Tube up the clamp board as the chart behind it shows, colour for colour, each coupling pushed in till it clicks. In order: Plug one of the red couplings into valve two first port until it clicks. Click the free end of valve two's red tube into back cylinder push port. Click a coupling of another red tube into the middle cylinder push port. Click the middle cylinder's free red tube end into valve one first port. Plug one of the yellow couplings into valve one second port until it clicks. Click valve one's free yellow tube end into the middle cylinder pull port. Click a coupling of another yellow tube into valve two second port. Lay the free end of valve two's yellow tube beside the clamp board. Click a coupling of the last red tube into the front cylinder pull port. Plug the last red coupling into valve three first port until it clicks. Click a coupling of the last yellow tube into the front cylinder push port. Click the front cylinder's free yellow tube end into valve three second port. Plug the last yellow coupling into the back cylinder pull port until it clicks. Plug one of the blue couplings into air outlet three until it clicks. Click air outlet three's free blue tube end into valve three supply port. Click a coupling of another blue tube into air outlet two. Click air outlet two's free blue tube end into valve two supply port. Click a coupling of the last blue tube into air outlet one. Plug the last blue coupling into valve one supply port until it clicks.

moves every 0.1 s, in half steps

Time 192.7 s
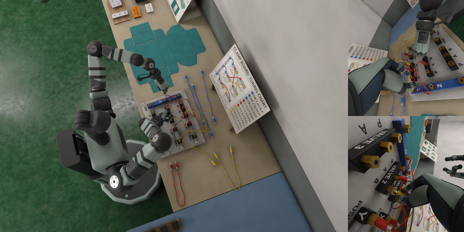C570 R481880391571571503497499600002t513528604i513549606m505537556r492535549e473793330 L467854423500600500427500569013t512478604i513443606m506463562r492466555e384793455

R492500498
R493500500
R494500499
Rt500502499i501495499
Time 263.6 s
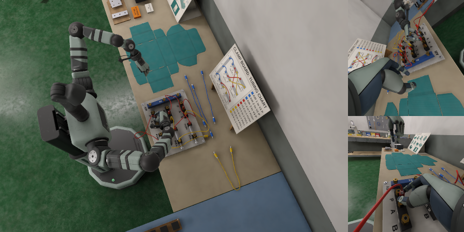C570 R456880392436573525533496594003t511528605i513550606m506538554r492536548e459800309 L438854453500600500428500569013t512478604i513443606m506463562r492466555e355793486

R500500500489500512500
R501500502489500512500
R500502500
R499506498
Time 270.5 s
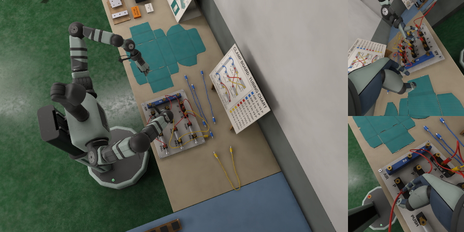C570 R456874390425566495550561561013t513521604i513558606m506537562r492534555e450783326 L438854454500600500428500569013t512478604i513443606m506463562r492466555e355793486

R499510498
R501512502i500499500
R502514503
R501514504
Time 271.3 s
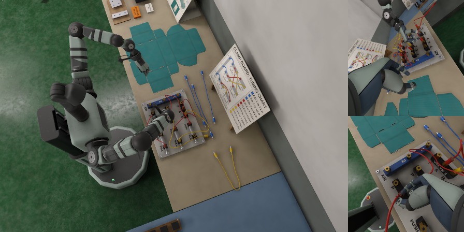C570 R457878392426567495551561561008t513521604i514546602m506537562r492534555e451785329 L438854453500600500428500569013t512478604i513443606m506463562r492466555e355793486

R495514496i497519504
R495514496i497522504
R495514496i496525505
R495516496i496528505
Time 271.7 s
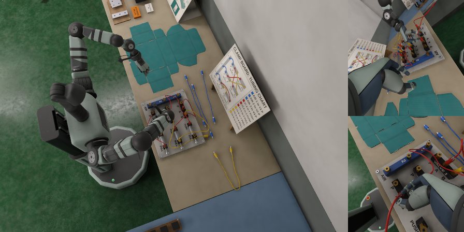C570 R457878392426567496551561561007t513521604i515545601m506537562r492534555e452786329 L438854453500600500428500569013t512478604i513443606m506463562r492466555e355793486

R494518494i495530504
R494520494i495533504
Ri495536503
Ri495539503
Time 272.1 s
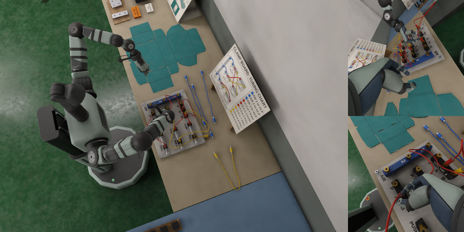C570 R457879392426567496551560562007t513521604i514545601m506537562r492534555e452786329 L438854453500600500428500569013t512478604i513443606m506463562r492466555e355793486

R490518492i495540503
Ri497526501
Ri502487500
Ri503477501
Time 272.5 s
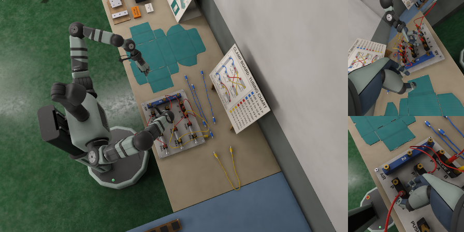C570 R456881392425566495550561561021t513521604i511572606m506537562r492534555e452787330 L438854454500600500428500569013t512478604i513443606m506463562r492466555e355793486

Ri503480500
R498498497
Ri500495499
R499498498
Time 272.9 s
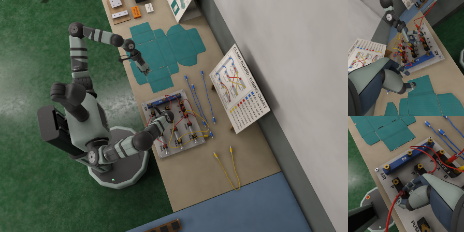C570 R456881392425566495550561561014t513521604i513558606m506537562r492534555e452787330 L438854454500600500428500569013t512478604i513443606m506463562r492466555e355793486

hold
Ri500499500
hold
R499498498
R500494500
R501476497500498500500
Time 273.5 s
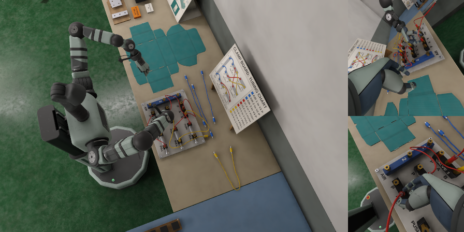C570 R456881392425566495550561561013t513521604i513558605m506537562r492534555e452787330 L438854453500600500428500569013t512478604i513443606m506463562r492466555e355793486

R501460494
R500464493
R497480492
R496494493
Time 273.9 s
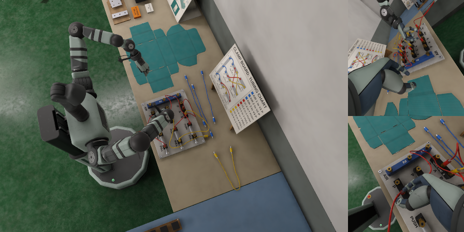C570 R456874391425566494550561561013t513522604i513557605m506537562r492534555e450783327 L438853453500600500428500569013t512478604i513443606m506463562r492466555e355793486

R497500495
hold
hold
hold
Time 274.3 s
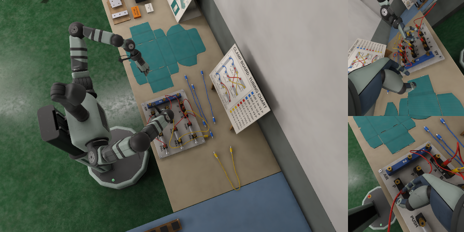C570 R456874391425566494550561561013t513522604i513557605m506537562r492534555e450783327 L438854454500600500428500569013t512478604i513443606m506463562r492466555e355793486

hold
R498500497
R499502498
hold
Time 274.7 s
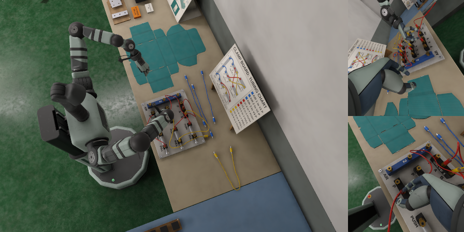C570 R456874391425566494550561561013t513522604i513557605m506537562r492534555e450783327 L438854453500600500428500569013t512478604i513443606m506463562r492466555e355793486

hold
hold
R494500494
R490502492
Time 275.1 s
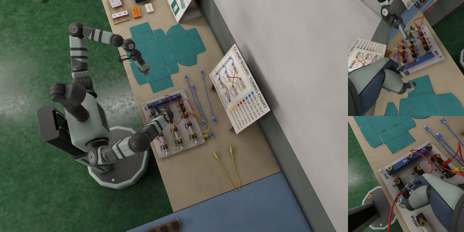C570 R456875390425566494550561561013t513522604i513557605m506537562r492534555e450783327 L438854454500600500428500569013t512478604i513443606m506463562r492466555e355793486

R494506494
R495510496
R497512499
R499514503
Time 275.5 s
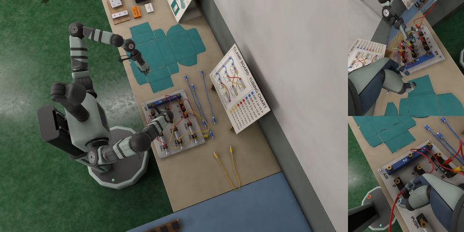C570 R455876390426567495550561561013t513522604i513557605m506537562r492534555e450783327 L438854454500600500428500569013t512478604i513443606m506463562r492466555e355793486

R501514504501498502500
R499514503i499503501
R500514500i499507501
R499514498i499510502
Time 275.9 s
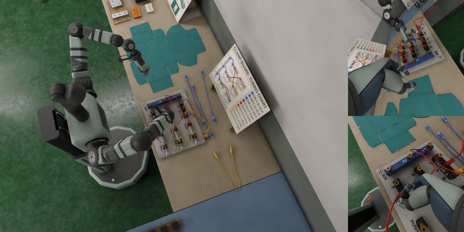C570 R457878392425566495549561562008t513521604i514548603m506537562r492534555e452786329 L438854453500600500428500569013t512478604i513443606m506463562r492466555e355793486

R496512498i498513503
R496512498i498516504
R495514496i497519504
R494514494i497522504
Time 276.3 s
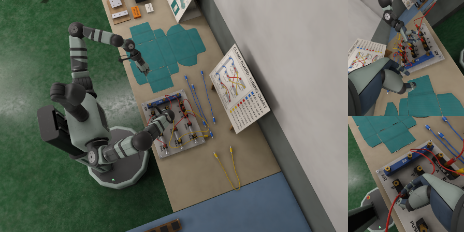C570 R457879392425566495549561563008t513521604i514546602m506537562r492534555e452786329 L438854453500600500428500569013t512478604i513443606m506463562r492466555e355793486

R494514494i496524504
R494516494i496526504
R494518494i496528504
R493518493i496531504
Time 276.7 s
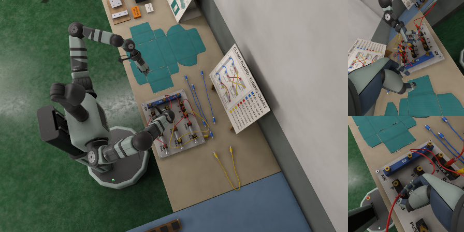C570 R457879392426567495549560563007t513521604i514546602m506537562r492534555e452787330 L438854453500600500428500569013t512478604i513443606m506463562r492466555e355793486

Ri495533503
Ri495536503
Ri495537502
R491518494i495539502
R495514492i495540501
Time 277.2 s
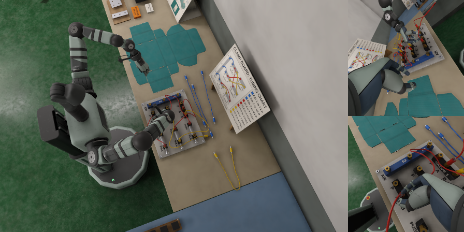C570 R457879392426567495549560563008t513521604i514546602m506537562r492534555e452787330 L438854453500600500428500569013t512478604i513443606m506463562r492466555e355793486

R506496487498500501500i495541501
R522474479500500500500i495542500
R536458472502500499500i498518499
R540446469503502498500i502482501
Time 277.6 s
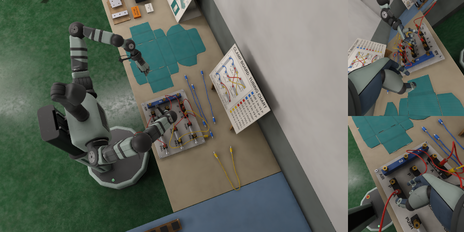C570 R461874389426567495549560563027t513521604i509585604m506537562r492534555e451784326 L438854454500600500428500569013t512478604i513443606m506463562r492466555e355793486

R532452472505502497500i503473502
R520466480503502498500i503479500
R511482488i501489499
hold
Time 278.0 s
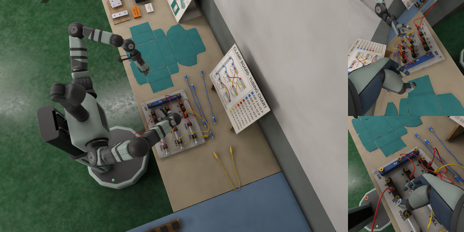C570 R467867385426568498551558563014t513521604i513559605m506537562r492534555e449782321 L438853453500600500428500569013t512478604i513443606m506463562r492466555e355793486

hold
hold
B501499500
B506492500
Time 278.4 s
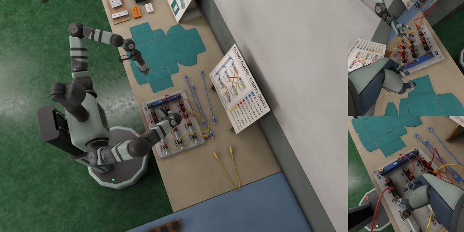C570 R467867385426568498551558563013t513521604i512557605m506537562r492534555e449782321 L438854453500600500428500569013t512478604i513443606m506463562r492466555e355793486

B515481500
B525470500
R511504491 B530464500
B530464500
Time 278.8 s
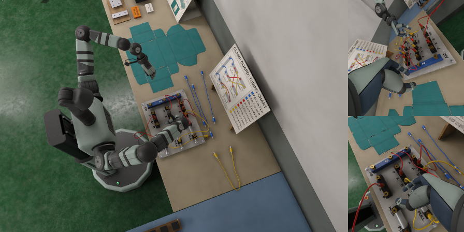C570 R477867379427568497551558563013t513521604i512557605m506537562r492534555e462782313 L448853447500600500428500569013t512478604i513443606m506463562r492466555e368792478

R497498499 B524471500
B515482500
hold
hold
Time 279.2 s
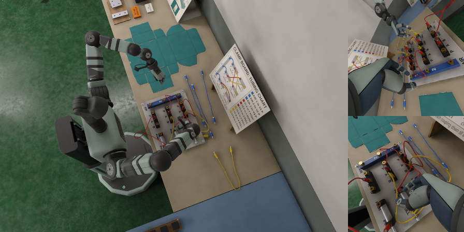C570 R490867370426567498551558564013t513521604i512557605m506537562r492534555e471781307 L461853439499600500428499569013t512478604i513443606m506463562r492466555e377793472

hold
hold
hold
hold
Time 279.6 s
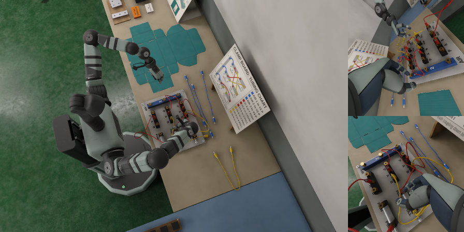C570 R488867372426568497551558563013t513521604i512557605m506537562r492534555e471782308 L460854441500600500428500569013t512478604i513443606m506463562r492466555e377793472

hold
hold
hold
hold
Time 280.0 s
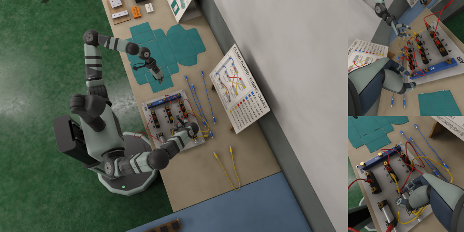C570 R489867371426568497551558563013t513521604i512557605m506537562r492534555e471782308 L460853440500600500428500569013t512478604i513443606m506463562r492466555e377793472

R516492487502502499500
R535486473505504497500
R552484459508506495500
R566488447513510491500
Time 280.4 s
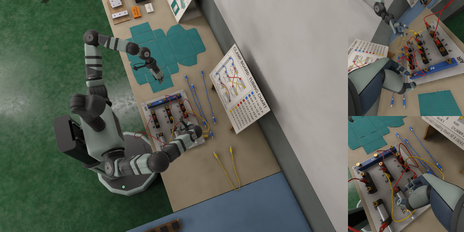C570 R496864367428569502554555564013t513521604i512557605m506537562r492534555e471782304 L460854440500600500428500569013t512478604i513443606m506463562r492466555e377793472

R581492438518514488500
R590496429523518485500
R593498427528522481500
R593498427532526479500
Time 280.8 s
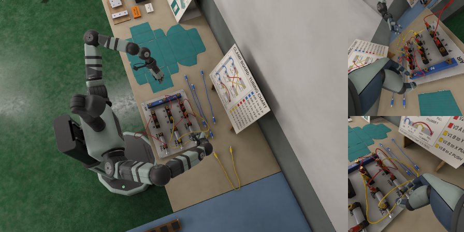C570 R515864353438575523568537564013t513521604i512557605m506537562r492534555e473787290 L460854440500600500428500569013t512478604i513443606m506463562r492466555e377793472

R593500427532526479500
R592506428530524480500
R589524432527522483500
R583542436523518485500
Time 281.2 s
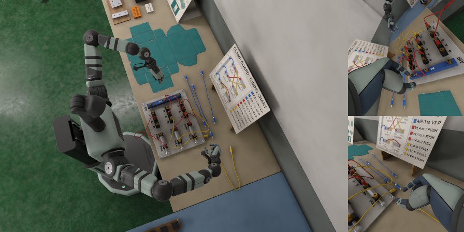C570 R536866338455574550582513555013t513521604i512557605m506537562r492534555e475801276 L460853440500600500428500569013t512478604i513443606m506463562r492466555e377793472

R570562447517514489500
R555574459513510491500
R538574470510508493500
R528564477507506496500
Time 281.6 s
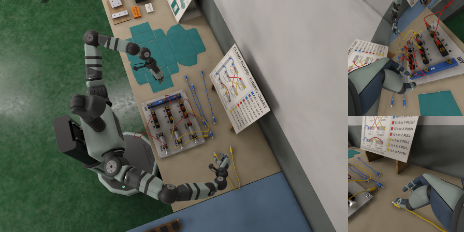C570 R549879329464572560587502550013t513521604i512557605m506537562r492534555e480820275 L460854440500600500428500569013t512478604i513443606m506463562r492466555e377793472

R514550488
R502538496
R500518500
R498504501
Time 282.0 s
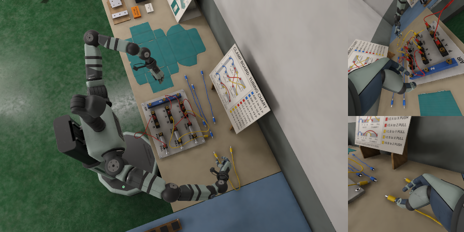C570 R552890326466571562587500549013t513521604i512557605m506537562r492534555e482829277 L460854440500600500428500569013t512478604i513443606m506463562r492466555e377793472

hold
hold
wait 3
R497496502
hold
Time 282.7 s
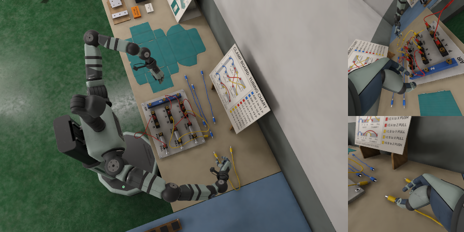C570 R552890327466571562587500549013t513521604i512557605m506537562r492534555e482829277 L460854440500600500428500569013t512478604i513443606m506463562r492466555e377793472

hold
hold
R487504516500502500500
R478514531499502498500
R478528529
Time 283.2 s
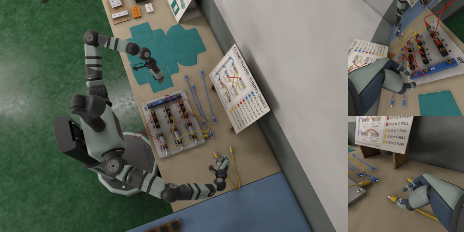C570 R550891330467571562588500548013t513521604i512557605m506537562r492534555e482827277 L460853440500600500428500569013t512478604i513443606m506463562r492466555e377793472

R484536523
R490536511500502500500
R495528503
R497514499
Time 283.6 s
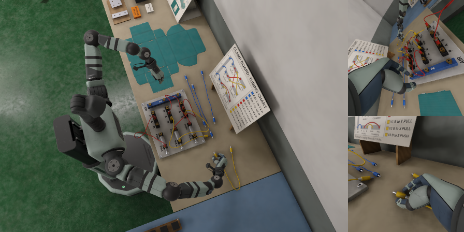C570 R548899333467572562588500547013t513521604i512557605m506537562r492534555e482830278 L460854440500600500428500569013t512478604i513443606m506463562r492466555e377793472

hold
Rt500506499i501494499
Rt500515496i502485496m500500498r500500498
Rt501521493i503479492m500500497
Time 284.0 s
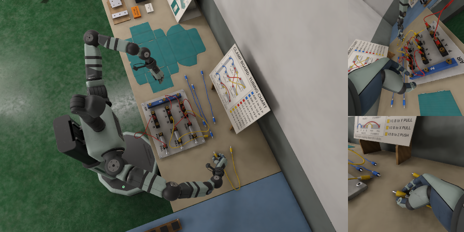C570 R548899333468572562588499547010t514524604i513555605m506537562r492534555e482831279 L460854440500600500428500569013t512478604i513443606m506463562r492466555e377793472

Rt500515495i502485495r500500497
R497502499t499506499i501494499m500500497
Rt499502500i500499500r500500498
Rt499501500i500500501m500500497r500500498
Rt499503499i500498499r500500498
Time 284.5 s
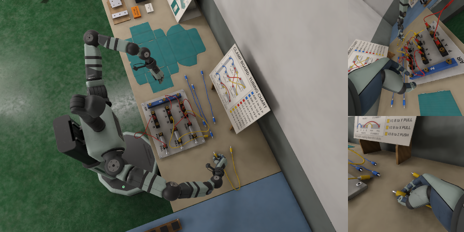C570 R548899333468572562588499547004t514527603i513550604m506537557r492534551e482831279 L460853440500600500428500569013t512478604i513443606m506463562r492466555e377793472

Rt499504499i501496499m500500497r500500498
Rt499506498i501495498r500500498
Rt499507498i501494498m500500498r500501498
Rt499508498i501493498m500501498
Rr500501498
Rt499509497i501492497
Ri501491497r500501499
R497498499t499510497
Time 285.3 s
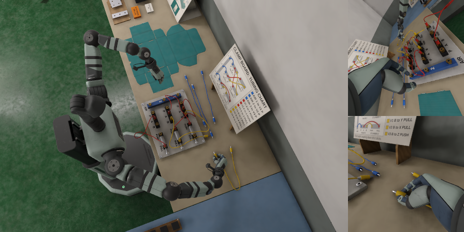C570 R548899333467572562588500547003t514528603i514550604m506538553r492535547e482831279 L460854440500600500428500569013t512478604i513443606m506463562r492466555e377793472

R497480499
R496456501498500501500t499507498i501493498
R486428497495506503500t500503499i500496499
R471410493491512508500t501502500i501497500m500500501
